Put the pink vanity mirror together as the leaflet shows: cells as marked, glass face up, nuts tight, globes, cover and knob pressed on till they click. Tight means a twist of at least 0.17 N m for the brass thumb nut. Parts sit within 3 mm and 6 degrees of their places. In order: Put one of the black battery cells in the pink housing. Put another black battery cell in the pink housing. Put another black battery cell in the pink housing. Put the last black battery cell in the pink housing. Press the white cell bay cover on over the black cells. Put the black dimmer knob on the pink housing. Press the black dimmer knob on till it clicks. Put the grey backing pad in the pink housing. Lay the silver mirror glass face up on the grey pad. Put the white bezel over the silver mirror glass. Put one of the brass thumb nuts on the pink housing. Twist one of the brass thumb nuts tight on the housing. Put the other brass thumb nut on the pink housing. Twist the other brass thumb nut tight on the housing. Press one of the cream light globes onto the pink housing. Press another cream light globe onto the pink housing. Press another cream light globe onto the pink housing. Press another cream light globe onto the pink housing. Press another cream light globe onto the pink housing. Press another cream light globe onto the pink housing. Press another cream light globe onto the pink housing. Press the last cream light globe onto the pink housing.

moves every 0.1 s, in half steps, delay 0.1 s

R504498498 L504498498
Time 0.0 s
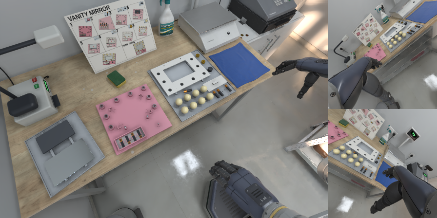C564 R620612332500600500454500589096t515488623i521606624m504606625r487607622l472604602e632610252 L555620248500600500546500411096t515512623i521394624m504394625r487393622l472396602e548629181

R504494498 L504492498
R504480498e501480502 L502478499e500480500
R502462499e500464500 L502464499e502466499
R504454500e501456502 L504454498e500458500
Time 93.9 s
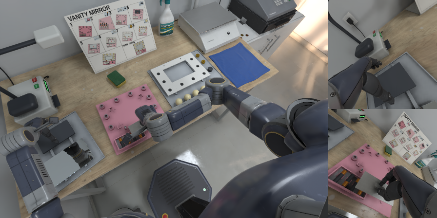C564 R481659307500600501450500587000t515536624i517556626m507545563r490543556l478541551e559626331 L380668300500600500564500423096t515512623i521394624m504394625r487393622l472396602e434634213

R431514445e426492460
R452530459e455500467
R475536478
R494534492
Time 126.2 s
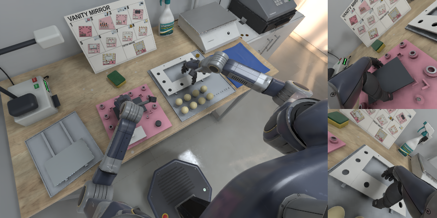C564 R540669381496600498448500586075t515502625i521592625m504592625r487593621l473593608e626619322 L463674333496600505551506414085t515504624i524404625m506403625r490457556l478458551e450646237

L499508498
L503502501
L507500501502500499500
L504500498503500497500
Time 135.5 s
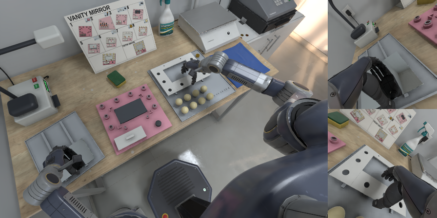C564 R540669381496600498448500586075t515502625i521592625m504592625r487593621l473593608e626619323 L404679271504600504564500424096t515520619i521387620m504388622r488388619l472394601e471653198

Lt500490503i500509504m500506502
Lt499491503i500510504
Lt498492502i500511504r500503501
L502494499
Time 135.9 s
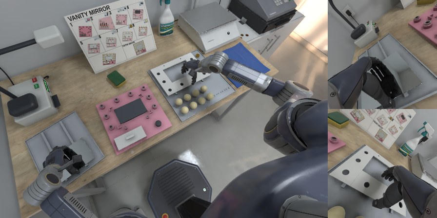C564 R540669381496600498448500586075t515502625i521592625m504592625r487593621l473593608e626619323 L404679271504600504564500423096t516518620i521386620m504389623r488387619l472397603e471653198

L505480502e497504514
L518470516e504510531
L537472536502502499500e509512537
L553476553500506500500
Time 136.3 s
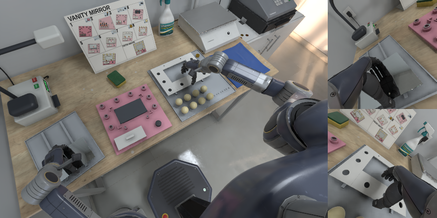C564 R540669381496600498448500586075t515502625i521592625m504592625r487593621l473593608e626619323 L406675273504600504564500424096t516518620i521387621m504389623r488388619l472397603e471654201

L564482564500506500500
L568486569500506500500
L568488569500506500500
L568488567500506500500
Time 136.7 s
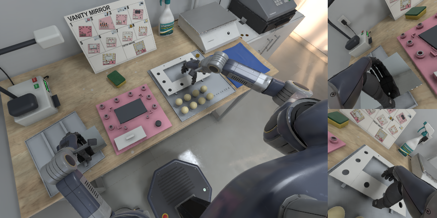C564 R540669381496600498448500586075t515502625i521592625m504592625r487593621l473593608e626619323 L419671286504600503561500421096t516518620i521387621m504389623r488388619l472397603e472655207

L568488567500506500500e467494519
L568488569500506500500e456490523
L568488569502506499500t497491502e453488533
L568486567502506499500e453486542
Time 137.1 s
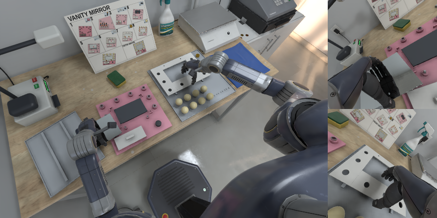C564 R540669381496600498448500586075t515502625i521592625m504592625r487593621l473593608e626619322 L434669302505600503558500418096t516518620i521387621m504389623r488388619l472397603e465654212

L568486567500506500500e452482551
L566488568501506502500e456480560
L567488569503506501500e463478566
L564488564502506499500
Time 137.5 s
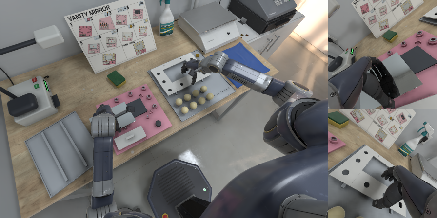C564 R540669381496600498448500586075t515502625i521592625m504592625r487593621l473593608e626619322 L449667317504600503554500416096t515518620i521387621m504389623r488388619l472397603e455650223

L560492559502506499500
L548506547502504499500
L533522532500504500500
L518530516
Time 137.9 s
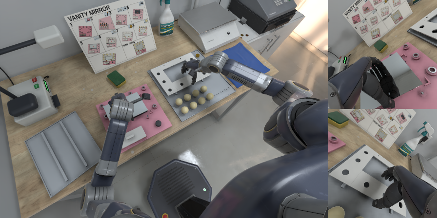C564 R540669382496600498448500586075t515502625i521592625m504592625r487593621l473593608e626619322 L462666331505600503550500414096t515518620i521387621m504389623r488388619l472397603e451646237

L506528504
L501520497
L500508496502500499500
L501500497
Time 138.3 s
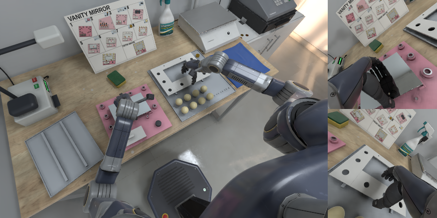C564 R540669381496600498448500586075t515502625i521592625m504592625r487593621l473593608e626619322 L465672333505600502550500413096t515518620i521387621m504389623r488388619l472397603e453647238

hold
hold
L497504497504500500500
L495510498507500501500
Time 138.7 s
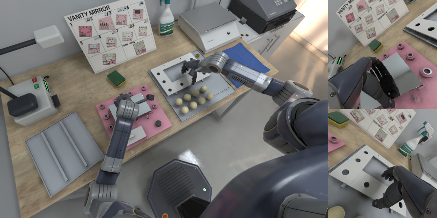C564 R540669382496600498448500586075t515502625i521592625m504592625r487593621l473593608e626619322 L465673334505600503549501413096t515518620i521387621m504389623r488388619l472397603e454648237

L495512498509500501500e506508482
L497512499507500501500
L497512499504500500500
L499508498
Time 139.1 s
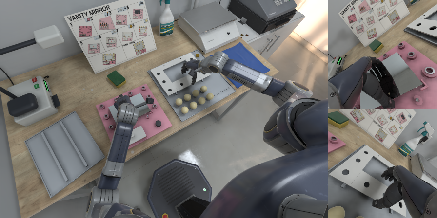C564 R540669381496600498448500586075t515502625i521592625m504592625r487593621l473593608e626619322 L464676334504600509549505413096t515518620i521387621m504389623r488388619l472397603e455650233

L504502498
L506500499
L504500500503500497500
L501498497
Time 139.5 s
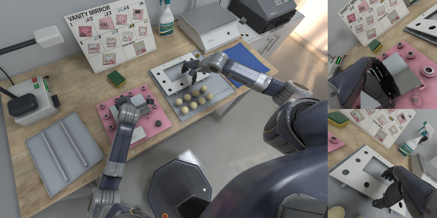C564 R540669381496600498448500586075t515502625i521592625m504592625r487593621l473593608e626619322 L465677334505599509549506413096t514518620i521387621m504389623r488387619l472397603e456650233

L499498494501500497500
L499498494
L501498493
L503498492497500499500
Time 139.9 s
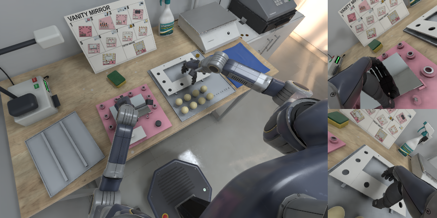C564 R540669381496600498448500586075t515502625i521592625m504592625r487593621l473593608e626619322 L465677334507599510550506413096t514518620i521387621m504389623r488387619l472397603e457651232

Lt500492502i499510504r501503501
hold
L500498496
hold
Lt499494501i499508503m500505501r500503501
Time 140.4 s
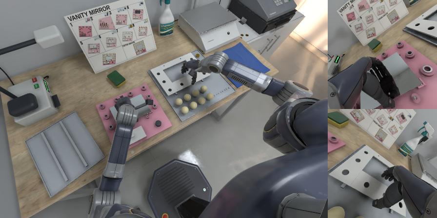C564 R540669382496600498448500586075t515502625i521592625m504592625r487593621l473593608e626619322 L465677333507599509549504413096t515518620i521386620m504388623r488387619l472397603e457651232

Lt500498500i500503501m500502500r500501500
Lt500501500i500499500m500499500r500499500
Lt500502499i500498499m500498499r500498499l500498499
Lt499503498i500498498m500497498r500497498l500497498
Lt501505497i500497497m500496497r500496497l500496497
Lt500505497i500496496m500495495r500495496l501493495
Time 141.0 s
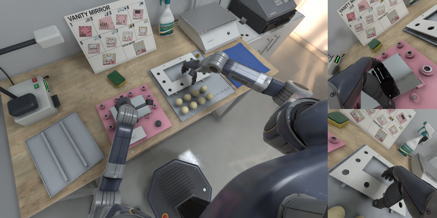C564 R540669381496600498448500586075t515502625i521592625m504592625r487593621l473593608e626619322 L465677333507599509549504413096t514521618i521386620m504384621r488384617l472395602e457651232

Lt500503498i500493494m500497497r500497497
Lt500501499i500497496r500499499
L499500498i500499499l499495496
Ll499495496
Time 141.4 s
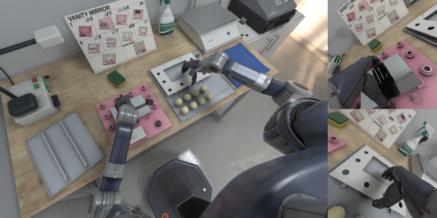C564 R540669381496600498448500586075t515502625i521592625m504592625r487593621l473593608e626619322 L465677333507599509550504413096t515525616i521380615m504381617r488380614l473389597e457651232

Li500501501
hold
hold
L493480490500502500500t500501500m500499500r500499499l500499499
L482460477501504502500
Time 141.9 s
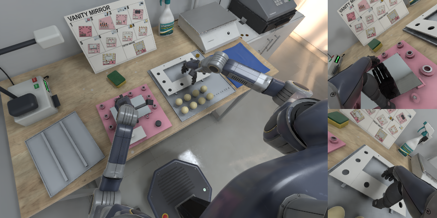C564 R540669381496600498448500586075t515502625i521592625m504592625r487593621l473593608e626619322 L465677333507599509550504413096t515525616i521381616m504381617r488380614l472384593e457651232

L456452453499506503500i500500499
L435456430496510502500e491498447
L426460418497512503500e493498438
L423462417497512503500e495498441
